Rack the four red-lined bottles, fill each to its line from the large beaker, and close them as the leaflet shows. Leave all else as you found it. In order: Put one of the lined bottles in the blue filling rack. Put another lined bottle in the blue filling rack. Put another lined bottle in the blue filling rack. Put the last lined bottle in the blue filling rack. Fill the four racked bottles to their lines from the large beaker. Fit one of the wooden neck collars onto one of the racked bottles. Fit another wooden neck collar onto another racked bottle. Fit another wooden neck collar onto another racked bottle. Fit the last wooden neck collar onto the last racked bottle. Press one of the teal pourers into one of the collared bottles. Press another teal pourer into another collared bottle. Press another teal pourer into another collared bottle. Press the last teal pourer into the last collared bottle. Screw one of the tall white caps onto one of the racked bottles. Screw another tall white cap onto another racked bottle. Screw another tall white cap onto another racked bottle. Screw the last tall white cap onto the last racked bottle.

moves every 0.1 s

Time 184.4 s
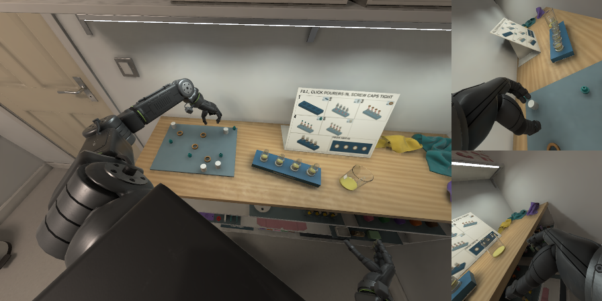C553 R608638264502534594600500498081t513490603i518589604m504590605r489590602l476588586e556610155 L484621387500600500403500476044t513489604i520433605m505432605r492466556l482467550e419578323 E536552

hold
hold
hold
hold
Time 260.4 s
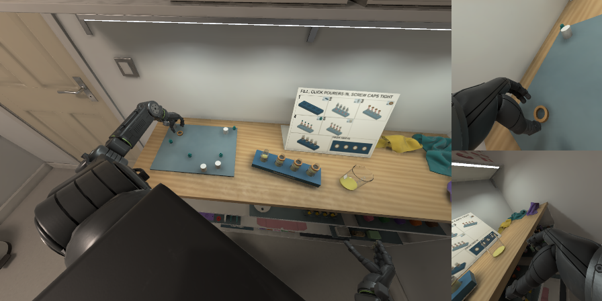C553 R608638263502534594600500498081t513490603i518589604m504590605r489590602l476588586e556610155 L436643399500600500445500416044t512489605i520433605m505432605r492467556l482467550e412593307 E536552

hold
hold
hold
hold
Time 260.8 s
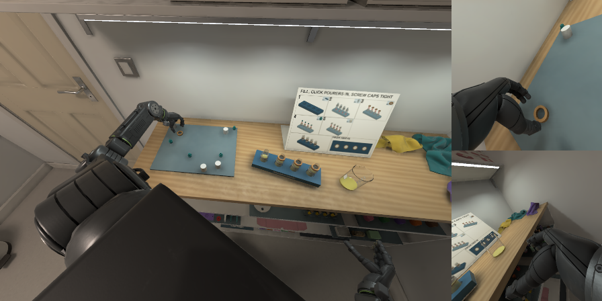C553 R608638263502534594600500498081t513490603i518589604m504590605r489590602l476588586e556610155 L436643399500600500445500416044t512489605i520433605m505432605r492467556l482467550e412593307 E536552

hold
hold
hold
hold
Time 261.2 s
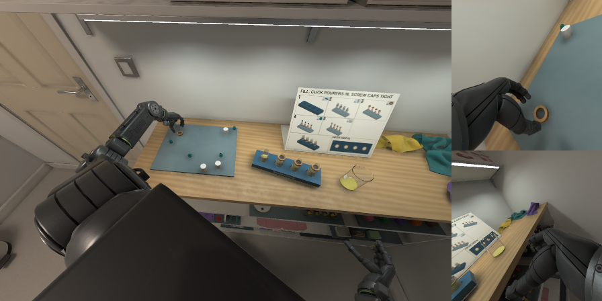C553 R608638263502534594600500498081t513490603i518589604m504590605r489590602l476588586e556610155 L436643399500600500445500416044t512489605i520433605m505432605r492467556l482467550e412593307 E536552

hold
hold
hold
hold
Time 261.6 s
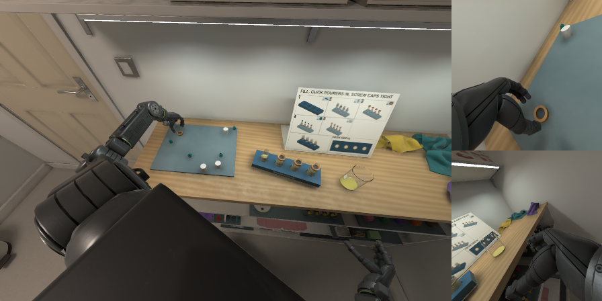C553 R608638263502534594600500498081t513490603i518589604m504590605r489590602l476588586e556610155 L436643399500600500445500416044t512489605i520433605m505432605r492467556l482467550e412593307 E536552

hold
hold
hold
L502505498
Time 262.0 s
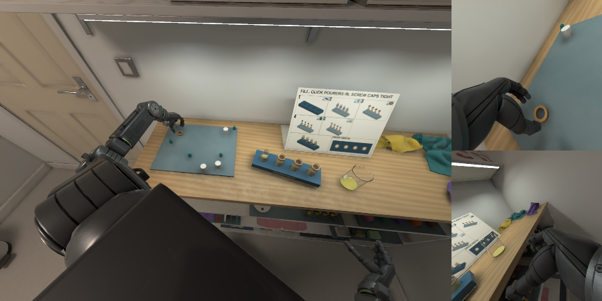C553 R608638263502534594600500498081t513490603i518589604m504590605r489590602l476588586e556610155 L436643399500600500445500416044t512489605i520433605m505432605r492467556l482467550e412593307 E536552

L503512497
L504518497
L503521497500500500500
L502518498
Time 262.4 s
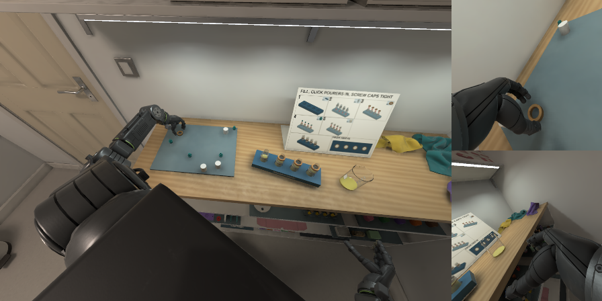C553 R608638263502534594600500498081t513490603i518589604m504590605r489590602l476588586e556610155 L437648398500600500445500416044t512489605i520433605m505432605r492467556l482467550e413595307 E536552

L501513498
L500506499
L500502499500500500500
hold
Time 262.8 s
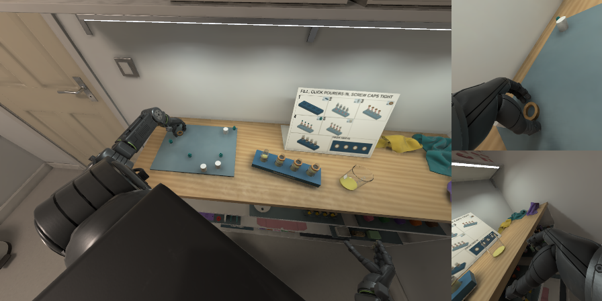C553 R608638263502534594600500498081t513490603i518589604m504590605r489590602l476588586e556610155 L437651398500600500445500416044t512489605i520433605m505432605r492467556l482467550e415596307 E536552

hold
Lt500499499
hold
hold
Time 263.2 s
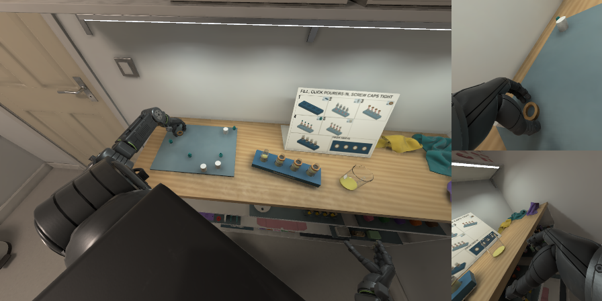C553 R608638263502534594600500498081t513490603i518589604m504590605r489590602l476588586e556610155 L437651398500600500445500416043t512489604i520433605m505432605r492467556l482467550e415596307 E536552

hold
Lt500501500
hold
hold
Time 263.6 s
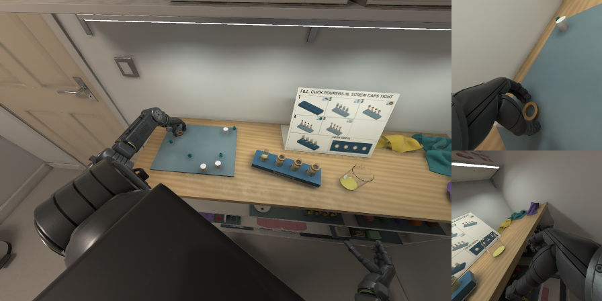C553 R608638263502534594600500498081t513490603i518589604m504590605r489590602l476588586e556610155 L437651398500600500445500416044t512489604i520433605m505432605r492467556l482467550e415596307 E536552

hold
hold
hold
hold
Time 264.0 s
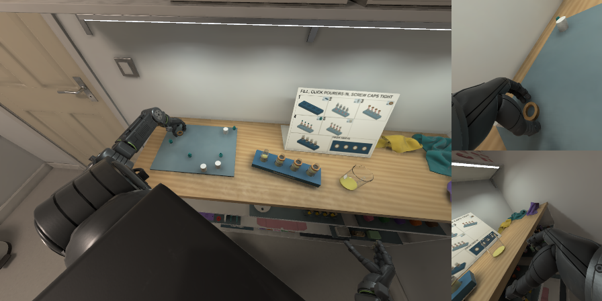C553 R608638263502534594600500498081t513490603i518589604m504590605r489590602l476588586e556610155 L437651398500600500445500416044t512489604i520433605m505432605r492467556l482467550e415596307 E536552

hold
Lt500495501i500505500m500505500
Lt500495500
Lt500495500i500505500m500505500
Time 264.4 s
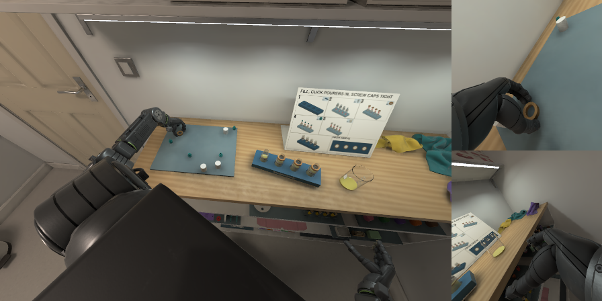C553 R608638263502534594600500498081t513490603i518589604m504590605r489590602l476588586e556610155 L437651398500600500445500416037t512486605i520437606m505436605r492467556l482467550e415596307 E536552

Lt500495500i500506500m500505500
Lt500496500i500506500m500505500
Lt500496500i500506500m500505500
Lt500496500i500506500m500506500
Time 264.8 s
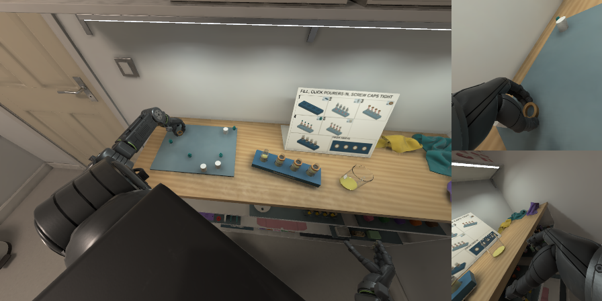C553 R608638263502534594600500498081t513490603i518589604m504590605r489590602l476588586e556610155 L437650398500600500445500416029t512483605i520443606m505440606r492467556l482467550e415596307 E536552

Lt500501500i500501500m500506500
Lt500498499i500503499m500501499
Lt501492498i499504498m500503498r500500499l500500499
Lt501486497i499506498m500504498r500500497l500500498
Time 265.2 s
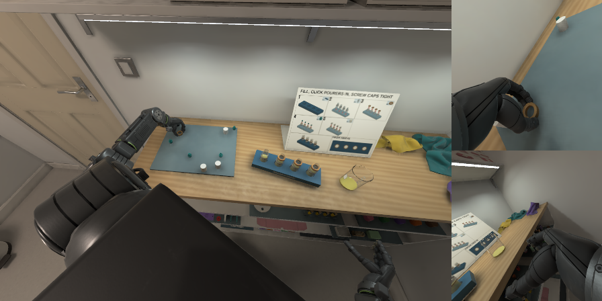C553 R608638263502534594600500498081t513490603i518589604m504590605r489590602l476588586e556610155 L437651398500600500445500416027t512482604i520444605m505442605r492467555l482467549e415596307 E536552

Lt501486497i499507498m500505498
L501496499i499506499r500500497l501500498
L502486499500502500500l501499498
L507475496500504500500r500500498
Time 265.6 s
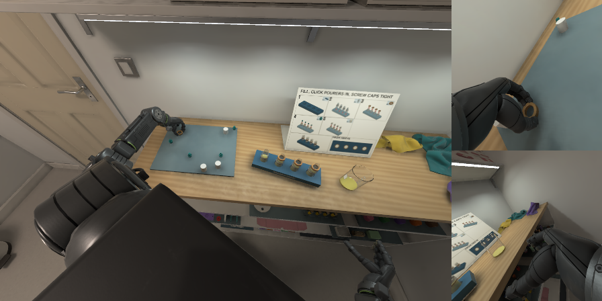C553 R608638263502534594600500498081t513490603i518589604m504590605r489590602l476588586e556610155 L437649398500600500445500417026t512481604i520444605m506442605r492467552l483467547e414596307 E536552

L518464491500506500500r500500498l500500498
L531461485500509500500
L546464479500511500500i499507498r500500498l500500498
L557469474500513500500
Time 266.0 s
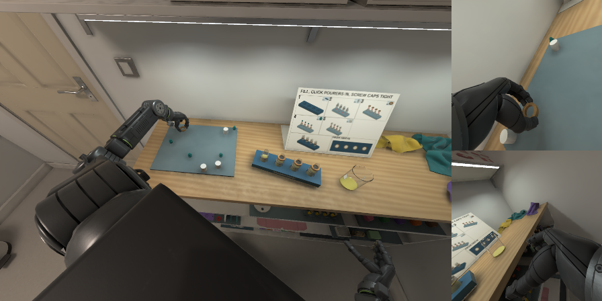C553 R608638263502534594600500498081t513490603i518589604m504590605r489590602l476588586e556610155 L446638394500600500437500422026t512481604i520444605m506442605r492467550l482467545e411593306 E536552

L565475471500514500500
L568481469500514499500r500499498l500499499
L570485468499514499500
L570487468499514499500
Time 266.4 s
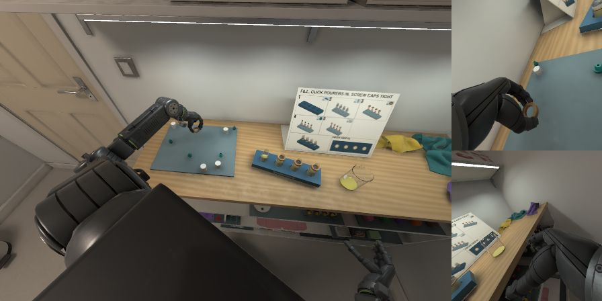C553 R608638263502534594600500498081t513490603i518589604m504590605r489590602l476588586e556610155 L466632386499600500427500432026t512481604i520444605m506442605r492466548l482466544e411593307 E536552

L571487468499514499500
L571488468500514499500t502488498r499499499l500499499
L571488468500514499500
L571488468500514499500
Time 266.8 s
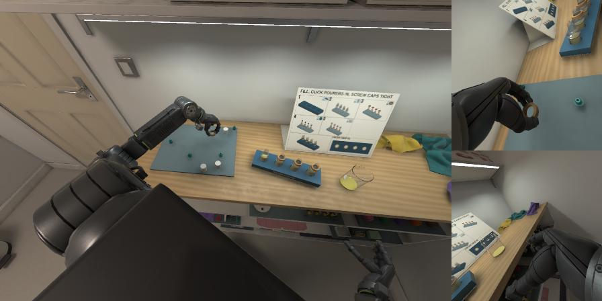C553 R608638263502534594600500498081t513490603i518589604m504590605r489590602l476588586e556610155 L485629377499600500419500442026t513481604i520444605m506442605r492465547l482465543e417596310 E536552

L571488468500514499500e530506519
L571488468500514499500e532504521
L570488468500514500500e533498524
L570488467500514499500e536496525
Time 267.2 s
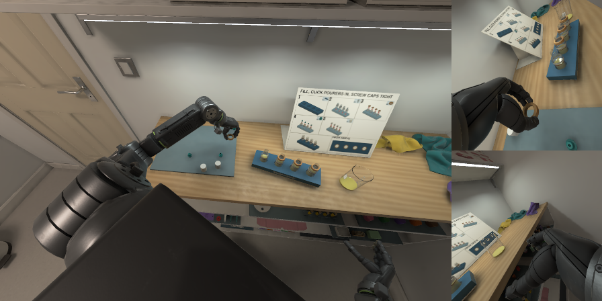C553 R608638263502534594600500498081t513490603i518589604m504590605r489590602l476588586e555610155 L506626368499600500411499454026t513481604i520444605m506442605r491465547l482465543e426597316 E536552

L570488468500514499500e539494526
L570489468500514499500e542492526
L569491468500514499500e547495523
L566494470500513499500e548497518
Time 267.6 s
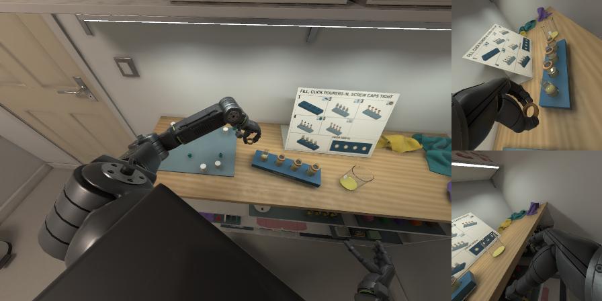C553 R608638263502534594600500498081t513490603i518589604m504590605r489590602l476588586e555610155 L530623358499600500405499469026t513481604i520444605m506442605r491465547l482465543e439596324 E536552

L559498473500512499500e544496515
L548502478500510499500e537497510
L533508485
L519511491500504500500
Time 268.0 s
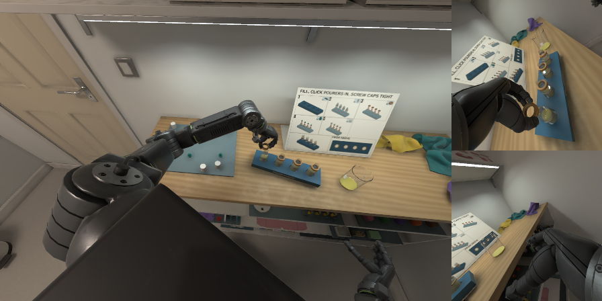C553 R608638263502534594600500498081t513490603i518589604m504590605r489590602l476588586e555610155 L544624351500600500402500478026t513481604i520444605m506442605r491465547l482465543e450595327 E536552

hold
L503505497
hold
Lt500487497m499505499r500499500
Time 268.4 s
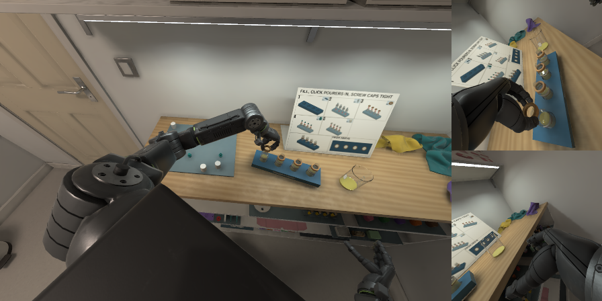C553 R608638263502534594600500498081t513490603i518589604m504590605r489590602l476588586e555610155 L546626350500600500402499479026t513481604i520444605m506442605r491465547l482465543e453596327 E536552

hold
hold
hold
hold
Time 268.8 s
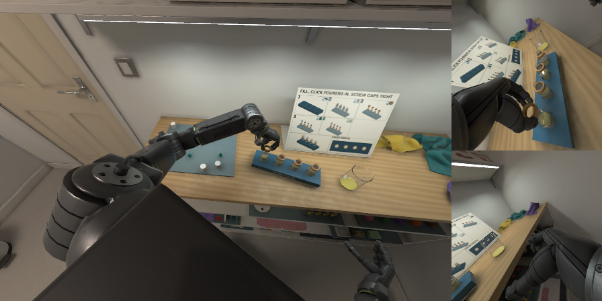C553 R608638263502534594600500498081t513490603i518589604m504590605r489590602l476588586e555610155 L546626350500600500402500479026t512481604i520444605m505441605r491464547l482464543e453596327 E536552

L498499500
hold
hold
hold
